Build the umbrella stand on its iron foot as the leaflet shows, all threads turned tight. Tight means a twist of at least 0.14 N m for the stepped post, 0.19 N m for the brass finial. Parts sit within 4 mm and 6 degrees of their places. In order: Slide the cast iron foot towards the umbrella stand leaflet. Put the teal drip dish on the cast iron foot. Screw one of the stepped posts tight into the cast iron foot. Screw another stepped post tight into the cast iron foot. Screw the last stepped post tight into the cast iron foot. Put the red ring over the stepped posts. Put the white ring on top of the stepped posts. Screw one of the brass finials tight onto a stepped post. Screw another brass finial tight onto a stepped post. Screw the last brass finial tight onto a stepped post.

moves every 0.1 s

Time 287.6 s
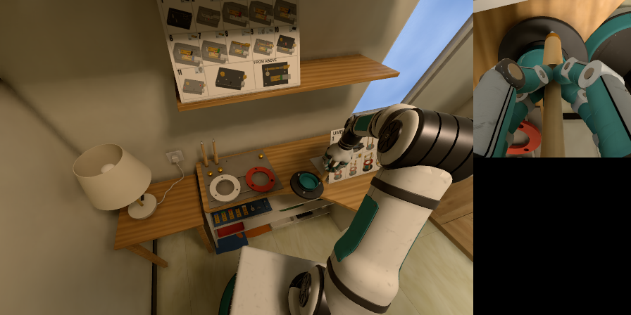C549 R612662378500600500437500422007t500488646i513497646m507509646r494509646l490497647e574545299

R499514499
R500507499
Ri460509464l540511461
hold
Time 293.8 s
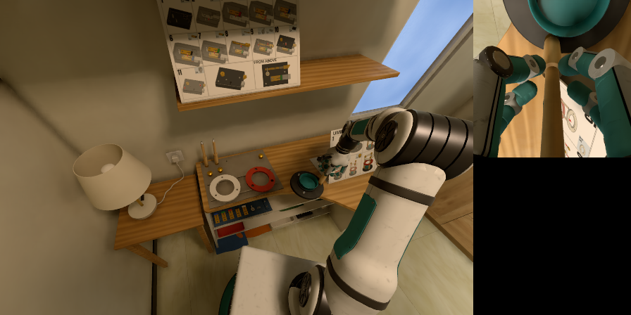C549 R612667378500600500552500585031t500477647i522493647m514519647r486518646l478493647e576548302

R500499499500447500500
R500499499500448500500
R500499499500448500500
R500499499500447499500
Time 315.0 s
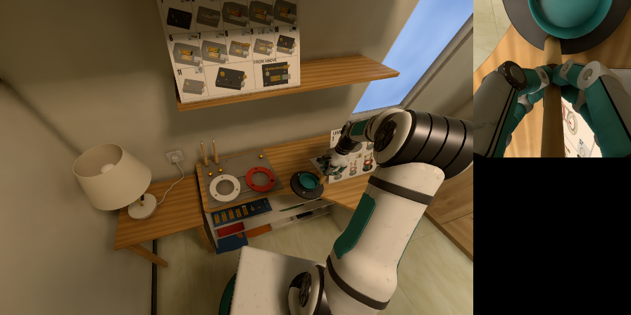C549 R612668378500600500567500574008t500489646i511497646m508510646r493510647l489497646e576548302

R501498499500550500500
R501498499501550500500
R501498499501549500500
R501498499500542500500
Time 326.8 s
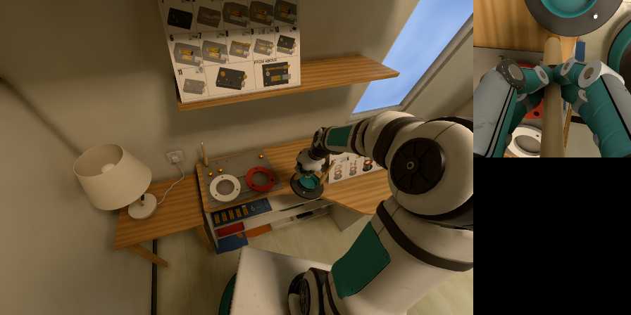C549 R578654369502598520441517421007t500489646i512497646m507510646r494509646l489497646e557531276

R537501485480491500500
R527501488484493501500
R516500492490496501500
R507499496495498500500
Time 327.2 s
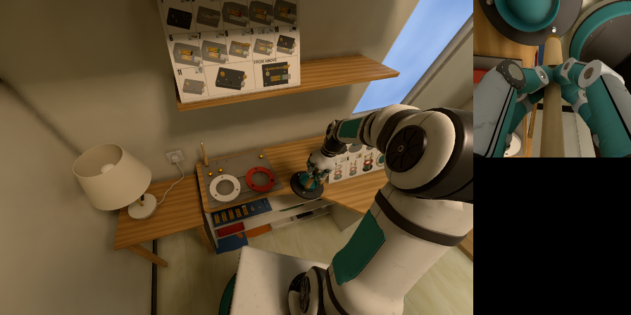C549 R588655364500600501449500414007t500489646i512497646m507510646r494509646l489497646e562534283

hold
hold
R501503500
R501508500
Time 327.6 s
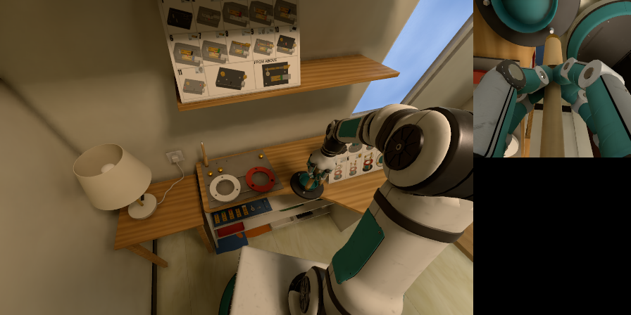C549 R588656364500600500449500414007t500489646i512497646m507510646r494509646l489497646e562535284

R501513500
R500517499
R500517499
R500514500
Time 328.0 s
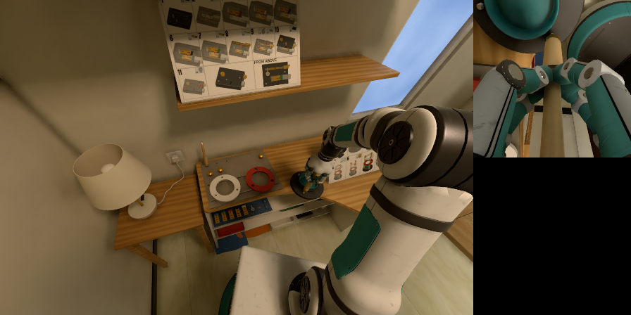C549 R588663364500600500449500414007t500489646i512497646m507510646r494509646l489497646e563537288

R500510499i463512464r521466465l537513464
R501505499
R501501499
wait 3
R500500499
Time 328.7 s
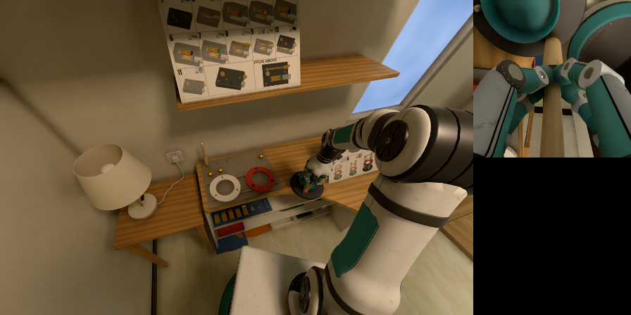C549 R588666364500600500449500414007t500489646i512497646m507510646r493509646l489497646e564538290

R500501499
R500502499
R500504499
R500505499
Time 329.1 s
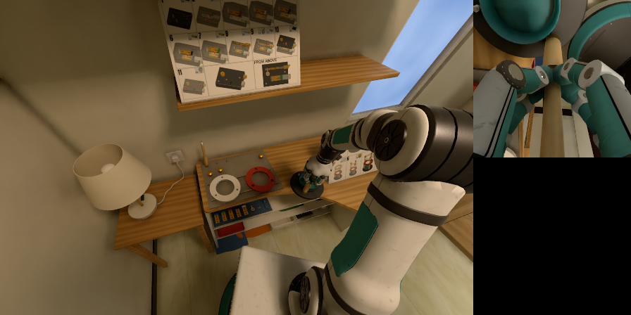C549 R588667364500600500449500414007t500489646i512497646m507510646r493509646l489497646e564538291

R501504499
R501502499
hold
hold
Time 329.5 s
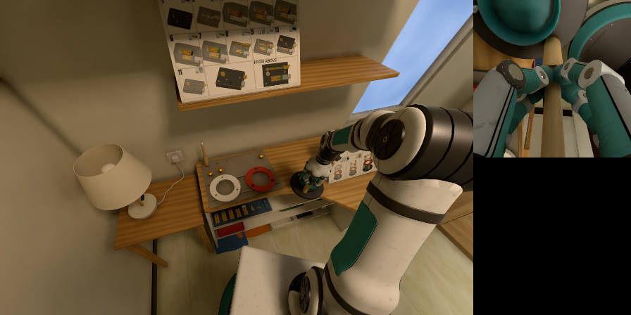C549 R588668365500600500449500414007t500489646i512497646m507510646r493509646l489497646e564538292

R500501500500522500500
R500501500500544500500
R501501499500553500500
R501501499500554500500
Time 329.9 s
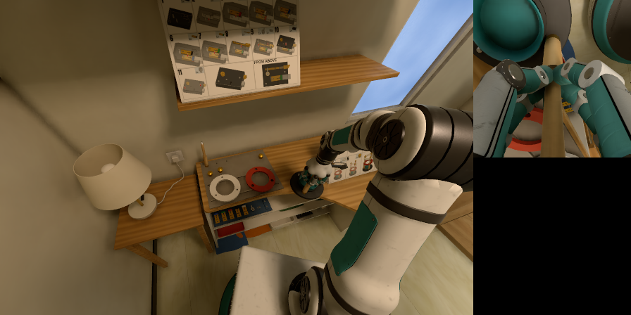C549 R588668365500600500408500460007t500489646i512497646m507510646r493509646l489497646e564538292

R500501499500553500500
R500501499500553500500
R500501499500553500500
R500501499500554501500
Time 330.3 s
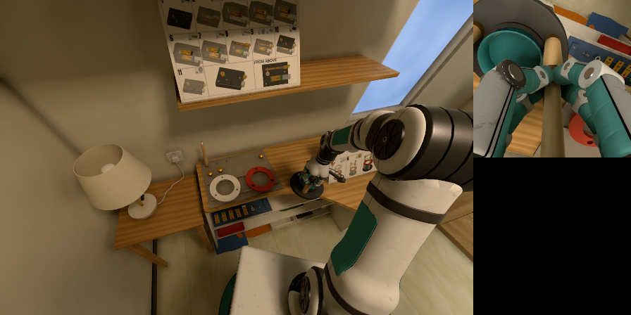C549 R588668365500600500407500537007t500489646i512497646m507510646r493509646l489497646e564538292

R500501499500554501500
R500501500500553500500
R500501500500553500500
R500501500501554500500
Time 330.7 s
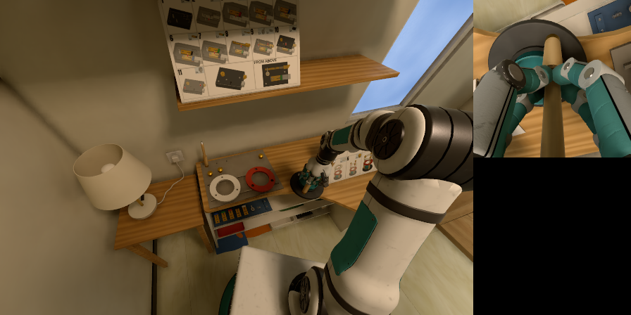C549 R588668365500600500461500592007t500489646i512497646m507510646r493509646l489497646e564538292

R500501500501554500500t500528479i463511463r521467466l537514463
R500501500500553500500
R500501500500553501500
R500501500501553500500
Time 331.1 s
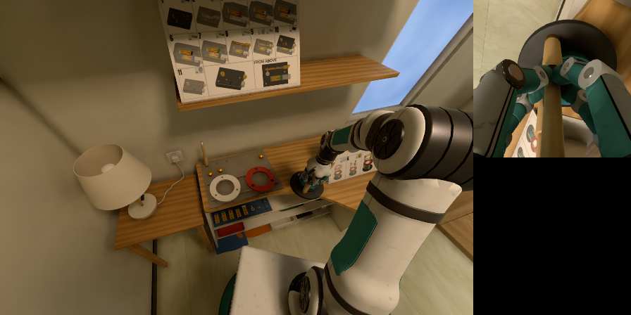C549 R588668364500600500539500592007t500489646i512496646m507510646r493509646l489497646e564538292

R500501500501554500500
R500501500501554500500
R500501500500553500500
R500501500500553500500
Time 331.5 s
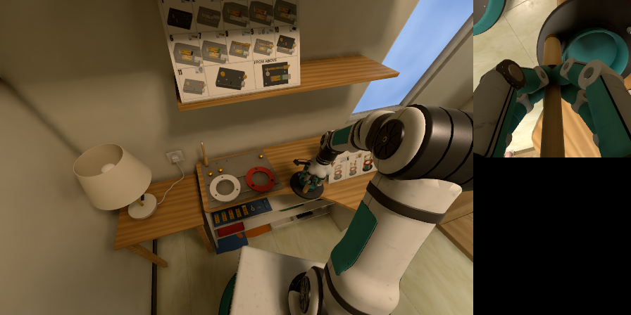C549 R588668364500600499593500537007t500489646i512496646m507510646r493509646l489497646e564538292

R500501500501553500500
R500500500501554500500
R500500500500554500500
R500501500500553500500
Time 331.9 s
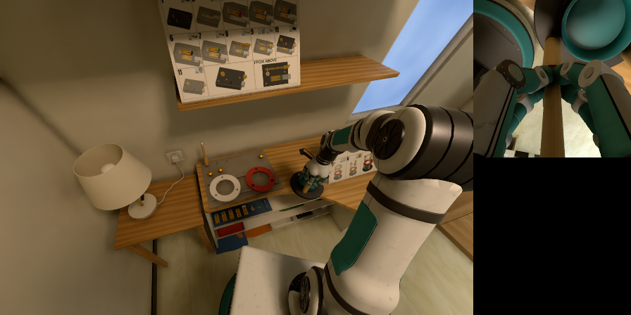C549 R588668364500600499591500459007t500489646i512496646m507510646r493509646l489497646e564538292

R500500500501553500500
R500500500501554500500
R501500500500554500500
R501500500500553500500
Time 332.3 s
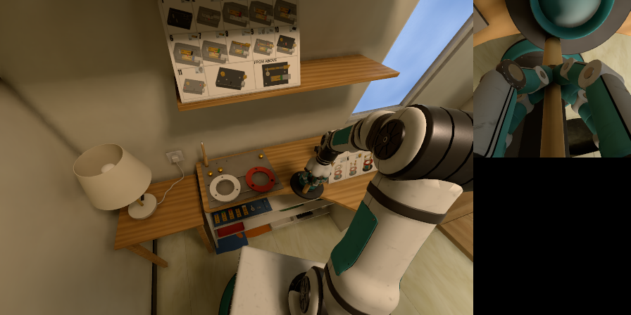C549 R588668364500600500535500406007t500489646i512496646m507510646r493509646l489497646e564538292

R500500500500553500500t500527480i464511466m478469465r520468468l536513465
R500499500500539500500t500514492i480506486m488483486r511483487l520507486
R501496499500518500500t500499500i499500500m500499500r500499500l501500500
R501495498500491500500i501500500m500501500r499500500l499500500
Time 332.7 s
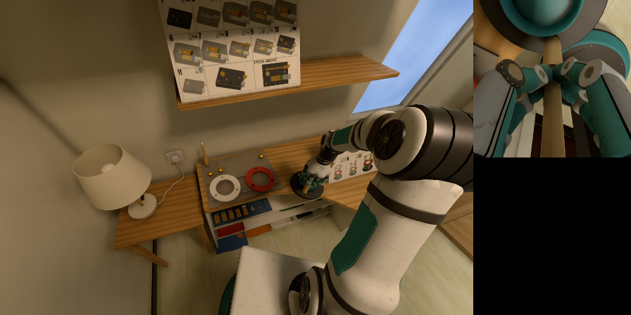C549 R588668364500600500493500400011t500487647i513496647m508511647r492511647l488496647e564538291

R501495498500465500500
R500496499500451500500t500500499i500500499m500500499r500500499l500500499
R500498499500448500500t500500499i501500499m501500499r500501499l500500499
R501500499500448500500t500496499i504498499m503503499r498505499l495499499
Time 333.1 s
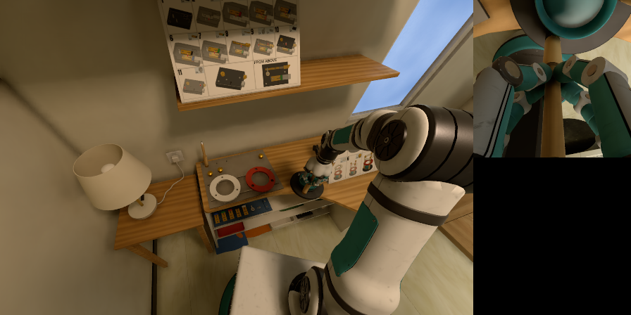C549 R588667364500600500560500420013t500486646i515496646m508513646r491512647l486496647e564538291

R501500499501447500500t500490499i509496499m506507499r495508499l491497499
R500499499501447500500t500491500i508497501m506507500r495507500l491497500
R500499498500448500500t500495501i504499502m504504501l495498501
R500500498500448500500i501500501m501501501
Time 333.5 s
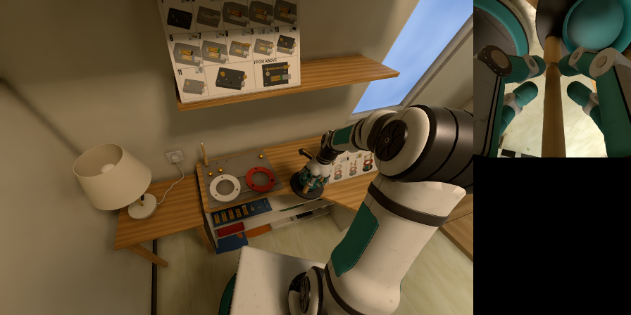C549 R588667364500600500599500487031t500477646i522493647m514519646r487519646l478493646e564538290

R501500499500447500500
R501499499500447500500
R501499499500447500500
R500499499500448500500
